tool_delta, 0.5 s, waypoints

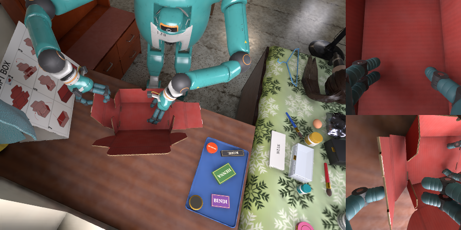R -253 674 450, 39 92 1, 92 -39 7, 48, tips 0 -33 130, 12 32 131, -12 32 131. L -46 769 464, -48 88 -4, 0 5 100, 67, tips 0 42 146, 12 -42 147, -12 -43 146. Base. Camera 796, 5 86 51, 100 -6 0

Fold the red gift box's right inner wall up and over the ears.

R501438467496493497501t500500500i500501500m500501500 L519498438501520502502t500502500i500499500m500501500 B500500500
